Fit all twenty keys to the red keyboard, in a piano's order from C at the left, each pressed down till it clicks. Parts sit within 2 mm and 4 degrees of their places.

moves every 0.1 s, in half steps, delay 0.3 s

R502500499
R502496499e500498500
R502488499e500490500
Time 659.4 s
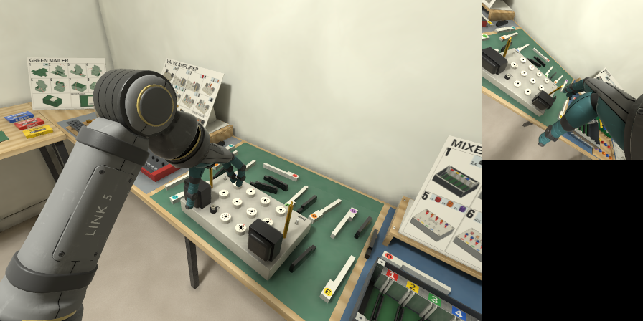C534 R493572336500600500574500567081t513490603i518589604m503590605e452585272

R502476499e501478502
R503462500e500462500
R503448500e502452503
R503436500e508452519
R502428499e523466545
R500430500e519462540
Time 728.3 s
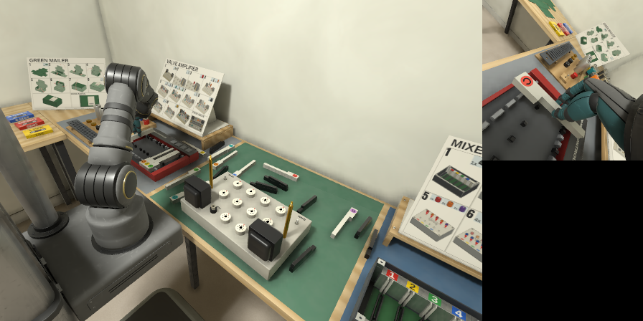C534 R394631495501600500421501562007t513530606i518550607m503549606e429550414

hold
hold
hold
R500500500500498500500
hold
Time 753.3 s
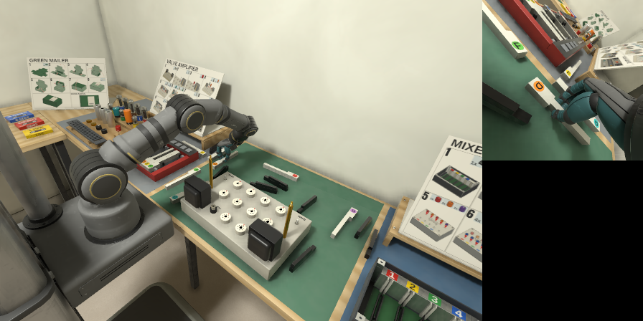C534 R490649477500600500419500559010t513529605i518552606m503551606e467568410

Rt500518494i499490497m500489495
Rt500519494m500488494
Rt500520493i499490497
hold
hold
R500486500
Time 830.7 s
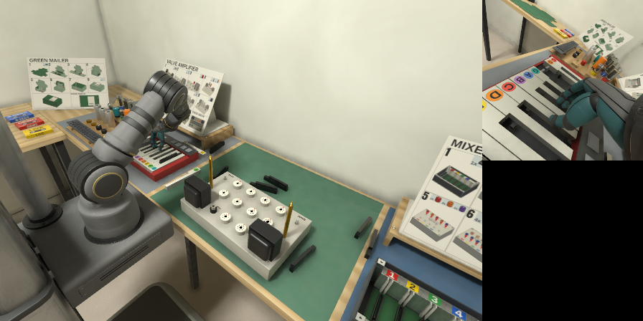C534 R417640483484597480420499560023t513521604i518556605m504557605e454555413

R492470481510502480500t500501500
R485472459518504467500
R482484444522504462500
R485500444519504464500
R490514458514502475500
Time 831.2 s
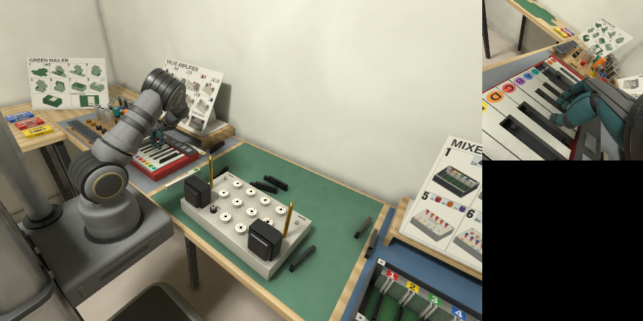C534 R417639483486597481421500561021t513522604i518556606m503556605e453552411

R495524476
R499526488
R500524497
R502518499
hold
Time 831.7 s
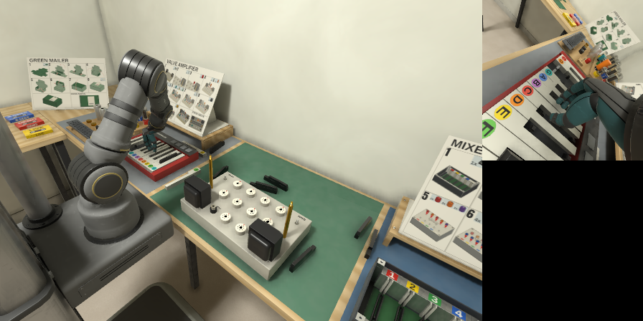C534 R415638475507600493423510563020t513523605i518556606m503556605e446541403

hold
Ri500503501
Ri500504501m500501501
hold
hold
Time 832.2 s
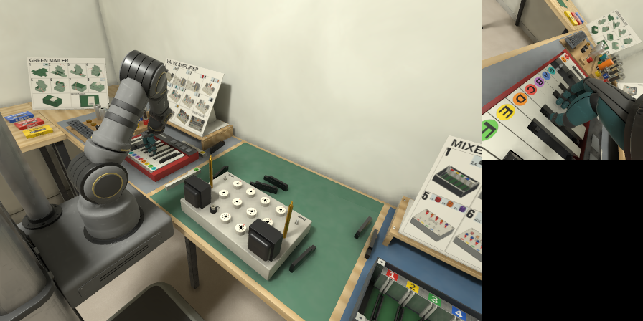C534 R414640474507600494423509563019t513523605i518553605m504555605e446542404

R502502499m500500501
R500494500500500500500i500505502
R500480500
R503462500m500500501
R517420507502500503500i500501500
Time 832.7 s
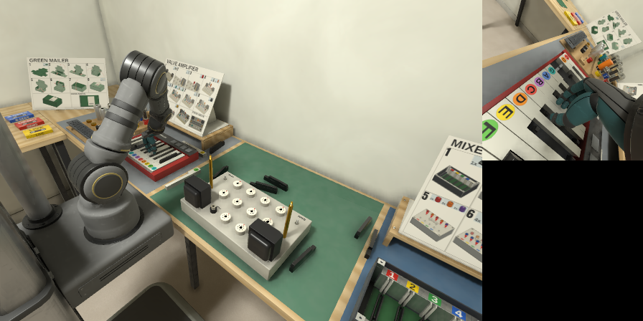C534 R414640474507600494423509563019t513523605i518554605m504555605e446542404

R542384514506498505500i500498499m500500499
R584372528513494511500i500497499
R628384541518492514500
R671420557525488521500
R701454567530486525500
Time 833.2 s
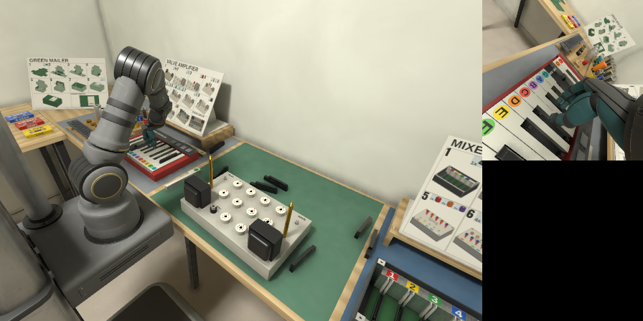C534 R416631475506600495423508563021t513523605i518557606m503555606e445538399

R717480573533486528500
R722500572533486528500
R704526565530488525500
R676558553525490521500
R626600538518494514500
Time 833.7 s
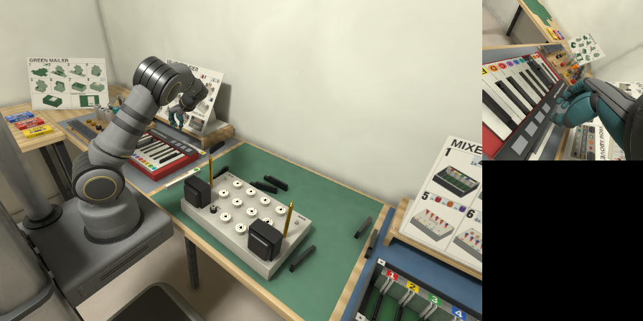C534 R445615486493599511419488557020t513523605i518555605m504555605e459545396

R578628523
R540620511505500504500
R516592506503500500500
R507552503
hold
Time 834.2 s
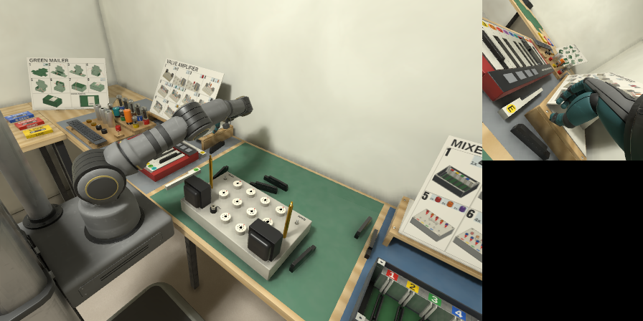C534 R476626497478594525418468548020t513523605i518555605m504555605e472575408

R500508500
hold
hold
hold
hold
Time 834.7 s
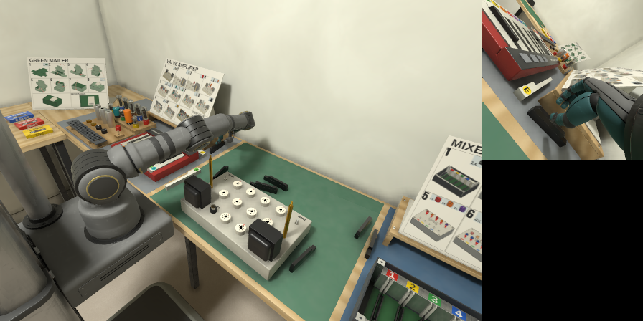C534 R478638498478594526418468548020t513523605i518555605m504555605e472584411

Re494494509
Re487486512
Re483484517
Re481484518
hold
hold
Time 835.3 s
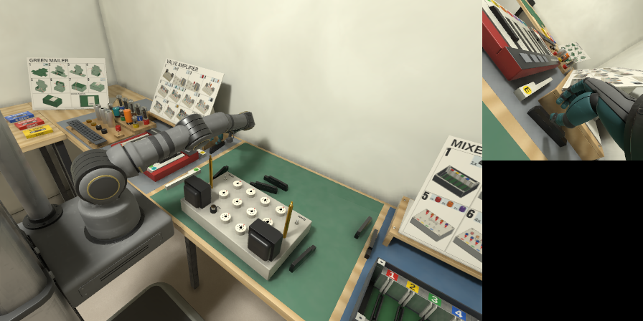C534 R478638498478594526418468548020t513523605i518555605m504555605e471583411

hold
hold
hold
R500518500
R500534500
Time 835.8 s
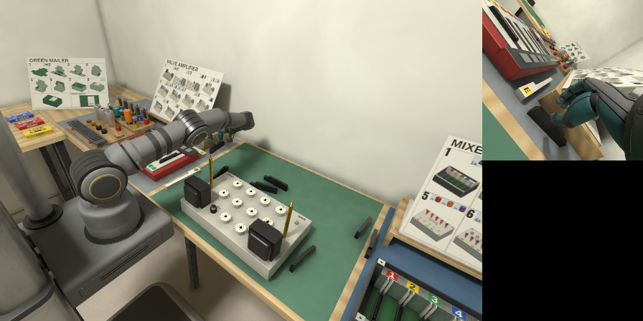C534 R478638498478594526418468548020t513523605i518555605m504555605e469581414

R500546500
R500546500
R500538500
R500528500
hold
hold
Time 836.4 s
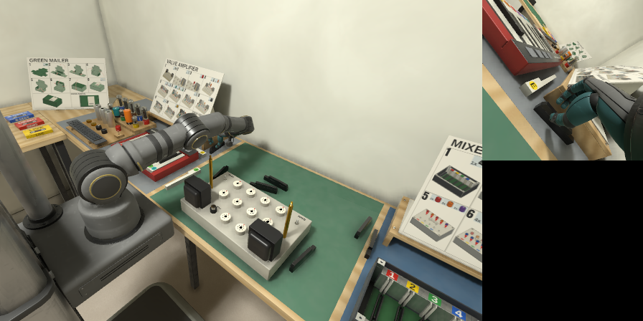C534 R478643498478594526418468548020t513523605i518555605m504555605e469585414

hold
hold
hold
Rt501514498i500492499m500493501
Ri500490498
Rt501512498i500490498m500493500
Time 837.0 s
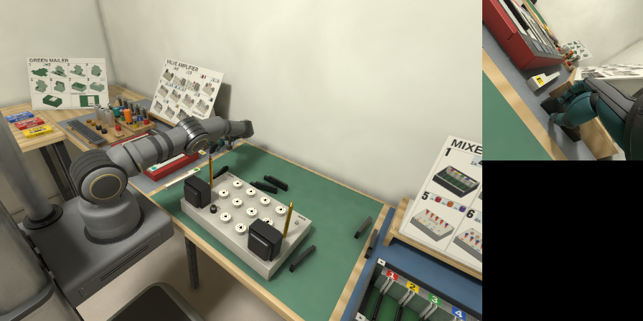C534 R478647498478594526418468548020t513523605i518555605m504555605e469587415

Rt501513498i500489497m500493499
Rt501515496i500488496m500490497
Rt501518494i499488495
Rt502522492
Rt501523491
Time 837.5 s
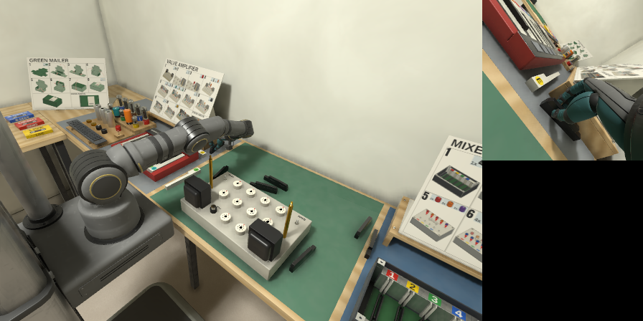C534 R478647498478594526418468548007t513530605i519549605m503550607e469587415

Rt501524491
hold
hold
R499486498
R498466494e499464496
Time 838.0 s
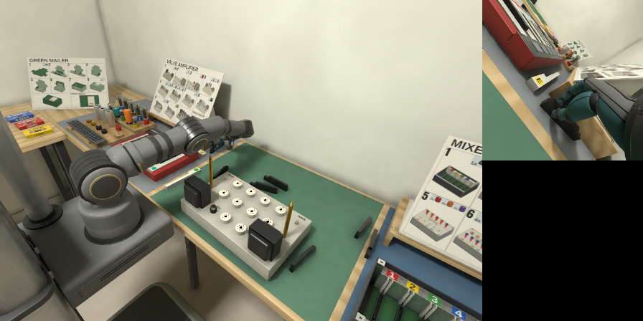C534 R478647498478594526418468548006t513531605i518549605m503549607e469587415

R489430478499502498500
R476404456498504497500
R452412423495506493500
R429436394493508490500
R399466376491510487500
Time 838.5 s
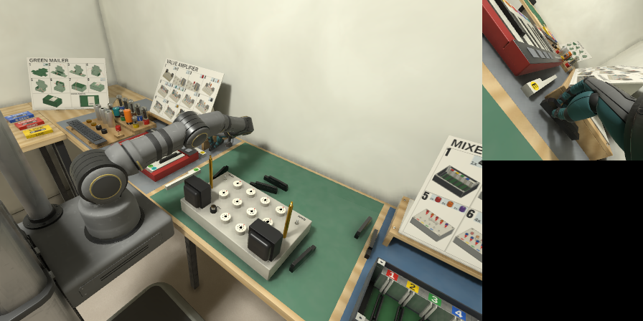C534 R477641497478594526418468548006t513531606i518549605m503549607e469583414

R367484369490510485500
R334494382486512483500
R309500408486512483500
R305504441484512484500
R316504467485510486500
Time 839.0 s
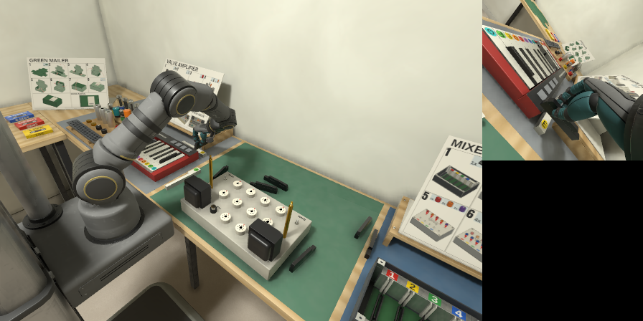C534 R461631478487596523420476554006t513531606i518549605m503549607e464551398

R356504485487508489500
R402502494493506493500
R444500498
hold
hold
